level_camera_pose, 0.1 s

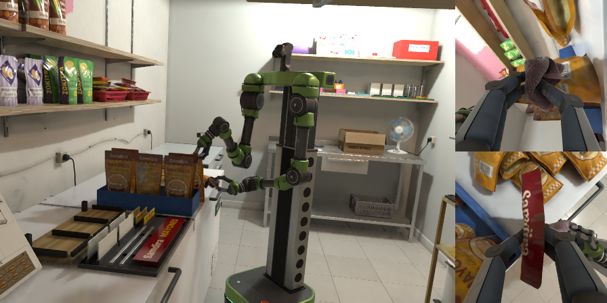R -141 394 2004, -29 91 31, 73 0 68, 0, tips 0 -11 149, 12 2 145, -12 -1 141. L -38 537 2080, -95 -32 -1, -27 80 -54, 1, tips 0 12 145, 12 -7 147, -12 -5 147. Base. Camera 1477, 1 17 99, 100 -6 0
R465599751471591531573500568000t500500500i500500500m500500500 L490634770405468499473580446001t500500500i500500500m500500500 B500500500

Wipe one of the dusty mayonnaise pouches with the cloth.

R465598751t500527486i500489495m500493499 L490634770405467499473580446000t500478489i500520490m500518491
